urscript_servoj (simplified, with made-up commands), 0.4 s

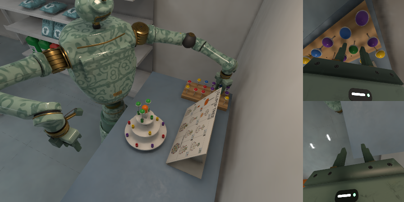R joints 129 61 -122 109 137 -101 130, 428 -328 282, -1 2 -100, 84 54 0, 45. L joints 72 64 -80 50 117 -90 -93, 464 607 92, 1 -2 -100, 97 -24 2, 41. Torso joints 399. Base. Camera 856 -257 892, -54 39 -74, 58 81 1
right: servoj([2.2498, 1.0702, -2.1318, 1.9014, 2.3853, -1.7577, 2.2751])
right: rq_move(150)
left: servoj([1.2479, 1.1179, -1.3877, 0.8675, 2.0370, -1.5661, -1.6259])
left: rq_move(161)
set_torso([0.399])
set_base([0.000, 0.000, 0.0000])

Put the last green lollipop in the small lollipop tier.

left: servoj([1.2495, 1.1162, -1.3875, 0.8649, 2.0369, -1.5677, -1.6262])
left: rq_move(203)
set_base([0.000, 0.000, -0.0002])
